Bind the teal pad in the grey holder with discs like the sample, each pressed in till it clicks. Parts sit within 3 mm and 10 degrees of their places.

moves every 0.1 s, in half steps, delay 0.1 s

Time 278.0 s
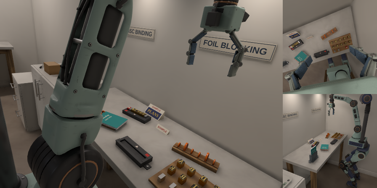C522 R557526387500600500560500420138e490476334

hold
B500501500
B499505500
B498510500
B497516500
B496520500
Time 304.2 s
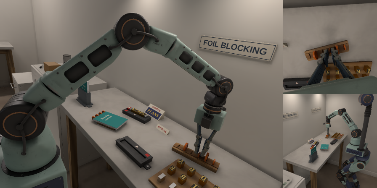C522 R572610393500600500581500441013e494504377

hold
R500502500
hold
R500498500
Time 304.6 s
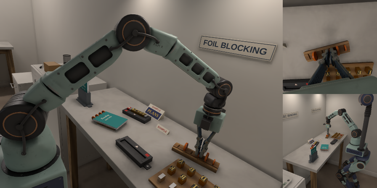C522 R572611393500600500581500441004e494505377

R500492500
R500482500
R500468500
R498454501
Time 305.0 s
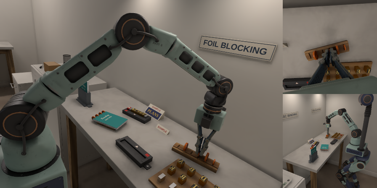C522 R572607393500600500581500441004e493503376

R490434507
R476422519e463466507
R444430541500502500500
R415448562500504500500
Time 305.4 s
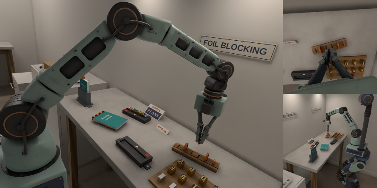C522 R564591400501600500580499440004e484496377

R400466572500504500500
R396476574503504501500
R394482575503506501500
R395480577
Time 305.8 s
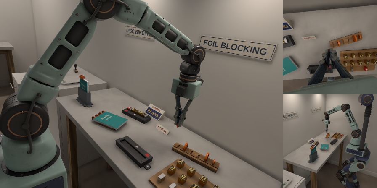C522 R541585416502600501578499437004e467485379

R397482576502504499500
R397482576502504499500
R394480575503504501500
R399480575503504501500
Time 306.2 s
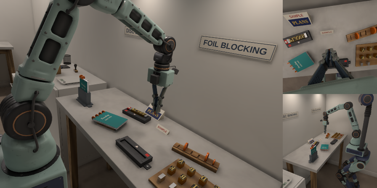C522 R518581432503600503576499435004e454479378

R395482577503504501500
R395482577500504500500
R395482577500506500500
R395482577502506499500
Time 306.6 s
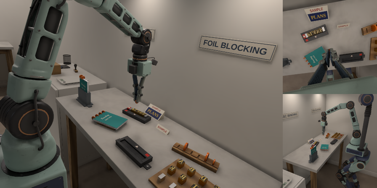C522 R498578446504600503574499432004e445477378

R394480575503504501500
R396480574503504501500
R399482575502504499500
R395482577502504499500
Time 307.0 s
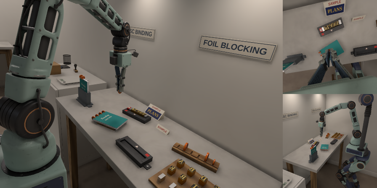C522 R475574462505600504571499430004e440477382

R396482578504504498500
R399482575504504500500
R395482577503504501500
R395484577502504499500
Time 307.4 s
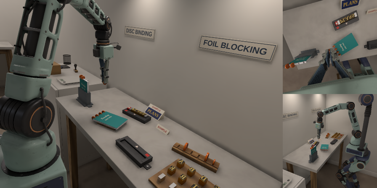C522 R452569478506600505569499428004e436480390

R395490577502504499500
R397494576504504498500
R407504569
R421512557503502501500
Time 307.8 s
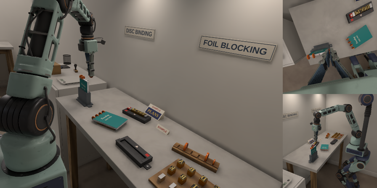C522 R430568494508599506567499426004e431487403

R449522537
R478524518
R496514504
R500506500
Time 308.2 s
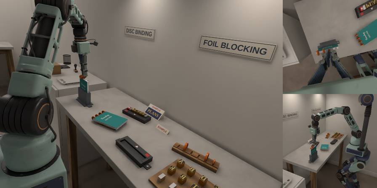C522 R423572499507600507566500425004e428490408

hold
hold
R501508502
R501516502
R503516501
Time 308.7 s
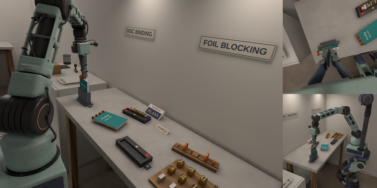C522 R423574499507600507566500425004e428490409

R502512499
R500512500
R500512500
R500512500
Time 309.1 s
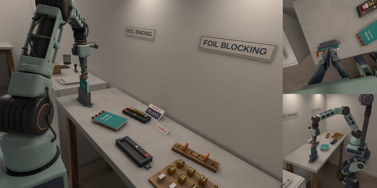C522 R423577499507600507566500425004e429491409

R500510500
R500512500
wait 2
R500506500
R500502500497500499510
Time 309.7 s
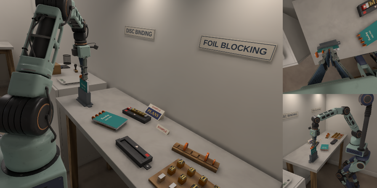C522 R423577499507599507566500425004e429491409

R500500500500500500507
hold
R500496500500500500500
hold
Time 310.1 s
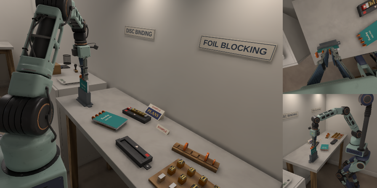C522 R423577499507599507566500425013e429491409

R500494500
R500482500
R500470500
R504462498
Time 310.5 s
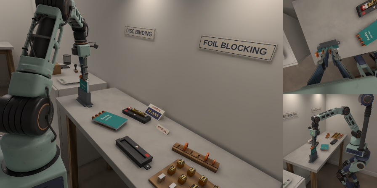C522 R423573500508599507566500425013e428490409

R520458486
R542462468500498500500
R573480446
R595500430498498501500
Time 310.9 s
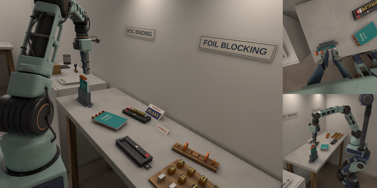C522 R430566495508599507567500426013e432485401

R605512423496496502500
R605516423496496502500
R603518424498496501500
R603518424498496501500
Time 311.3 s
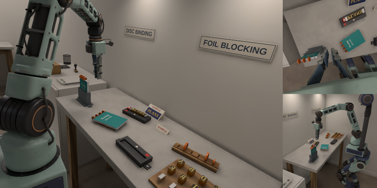C522 R453569479506600506569500428013e437479388

R605516423498496501500
R605516423496496502500
R607516422496496502500
R608518424498496501500
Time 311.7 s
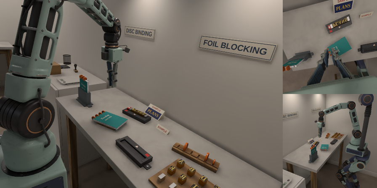C522 R479573460504600505572500430013e441477380

R604518426498496501500
R603516424497496499500
R605516423497496499500
R603516424498496501500
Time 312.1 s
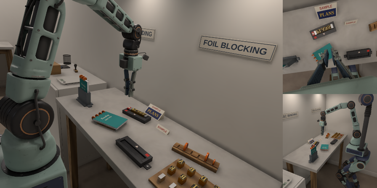C522 R501577444503600504574500432013e446477377

R605518423498496501500
R605518423497496499500
R607518422497496499500
R604516426498496501500
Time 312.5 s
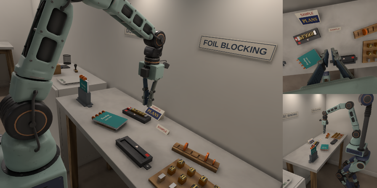C522 R522580429502600503576500435013e456480378

R604518426498496501500e555524511
R607518422497496499500
R602518427497496499500
R607516422497496499500
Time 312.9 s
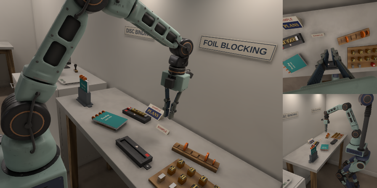C522 R545584413501600502578500437013e470486379

R606518425498496501500
R607518422500496500500
R605522423499496498500
R600526428499496498500
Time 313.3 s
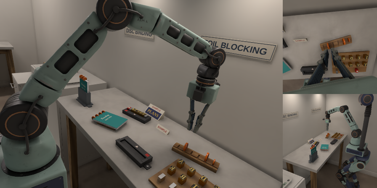C522 R571588394500600501580501440013e487498376

R583546443
R560560459499498498500
R531554478
R512540492499500498500
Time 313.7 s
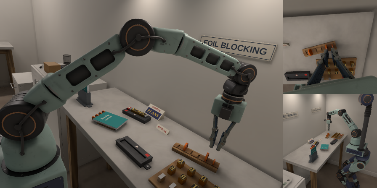C522 R585599385499600500581501441013e500511373

R500520500
hold
hold
hold
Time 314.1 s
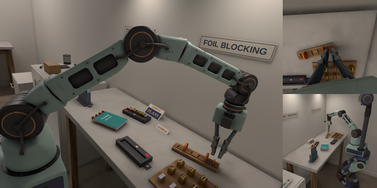C522 R585602384500600500581500441013e500511373

R500516500
R500530500
R498538501
R500536500
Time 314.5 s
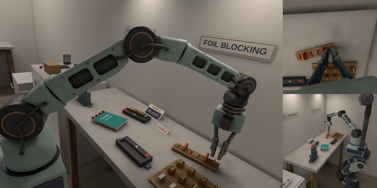C522 R585607384500600500581500441013e501512373

R500526500
R500514500500500500487
hold
hold
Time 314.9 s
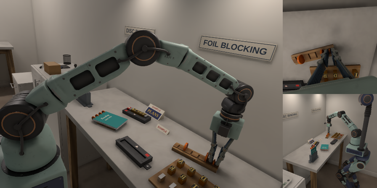C522 R585610385500600500581500441009e502513374

R500500500
hold
hold
hold
R500492500
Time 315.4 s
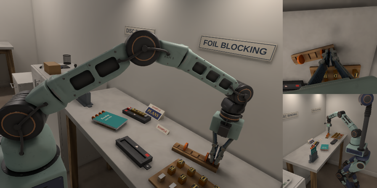C522 R585610385500600500581500441004e502513374

R500482500
R500468500
R498454501
R488432508
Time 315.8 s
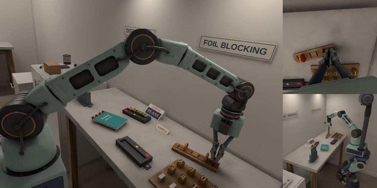C522 R584606385500600500581500441004e500511373

R472420521
R441430543500502500500
R411450564500504500500
R392468576502504499500
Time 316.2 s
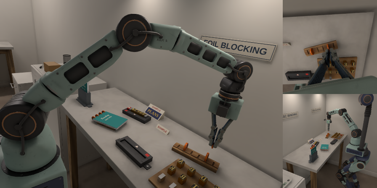C522 R572590393501600501580500440004e488498376

R391478577502504499500
R392482576501506502500
R392482578501506502500
R390482579502504499500
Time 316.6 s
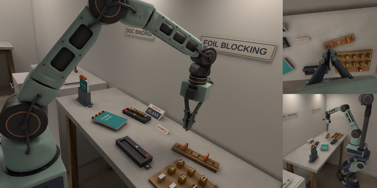C522 R548585410502600501577499437004e470486378

R390482579502504499500
R392482578503504501500
R392482578503504501500
R391482577
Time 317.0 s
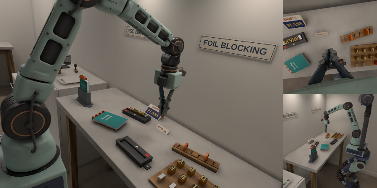C522 R527582425504600503576499435004e455479377

R392482578501504502500
R390484579503506501500
R390482579502504499500
R392482578502504499500
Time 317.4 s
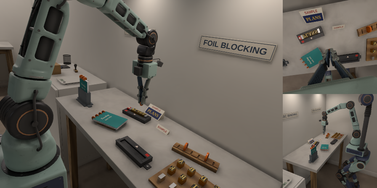C522 R503578441504600504573499432004e445477377

R393482578503504501500
R390482579503504501500
R390482579502504499500
R390484579502504499500
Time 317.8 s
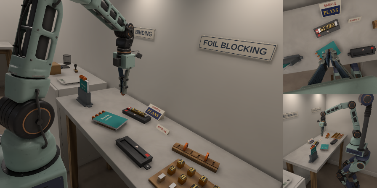C522 R477573460506600505571499430004e440477380

R392484578502504499500
R393482578503504501500
R392484578503504501500
R390486579504504498500
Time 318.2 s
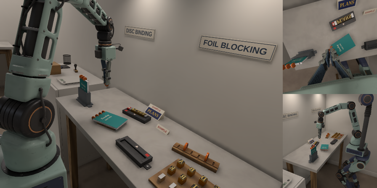C522 R453570477507600505569499427004e437479389

R392490578504504498500
R400498572502504499500
R418508561e471528554
R445520538
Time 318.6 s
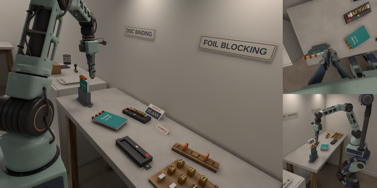C522 R431569492508600505567499425004e431486402

R475526517
R496518504
hold
R500500500
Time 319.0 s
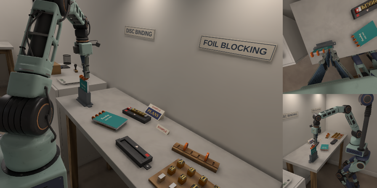C522 R428573494508599506567499426004e429487404

hold
R500502500
R502508499
R503516501
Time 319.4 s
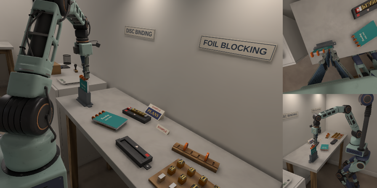C522 R428574494508599506567499426004e430487404

R503520501
R500518500
R500514500
R500512500
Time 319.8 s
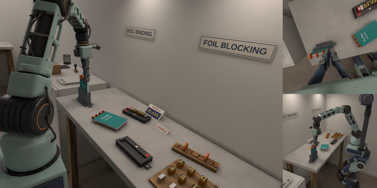C522 R428577494508599507567500426004e430487405

R500512500
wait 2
R500506500
R500502500500502500510
R500500500500502500507
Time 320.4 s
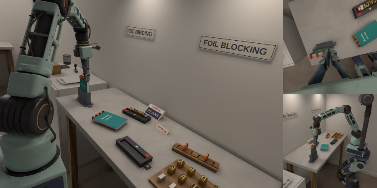C522 R428577494508599506566500425007e430487405

hold
hold
hold
R500492500
R500482500
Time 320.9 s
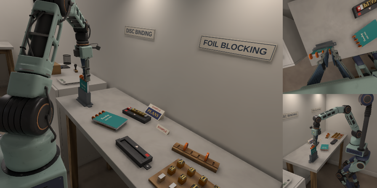C522 R428576494508599506566500425013e430487404

R500470500
R500460500500500500532
R501450497
R499442494
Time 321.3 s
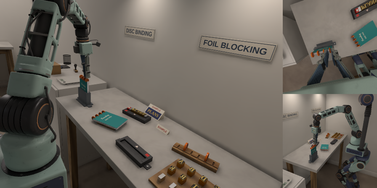C522 R428568494508599506566500425022e429486403

R498438483
R498440474
R499452476
R499470480
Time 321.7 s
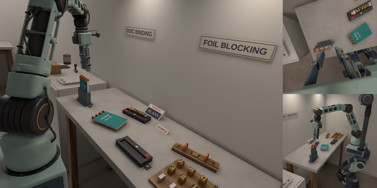C522 R428556490508599507566500425045e429483397

R499488489
hold
R500500500
hold
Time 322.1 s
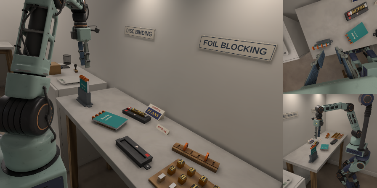C522 R428554488508599506566500425045e429482396

hold
hold
hold
hold
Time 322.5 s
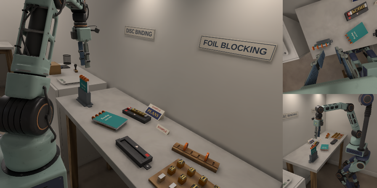C522 R428554488508599506566500425045e429482396

hold
hold
hold
hold
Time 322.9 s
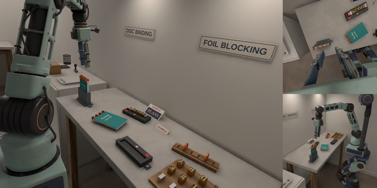C522 R428554488508599506566500425045e429482396

done
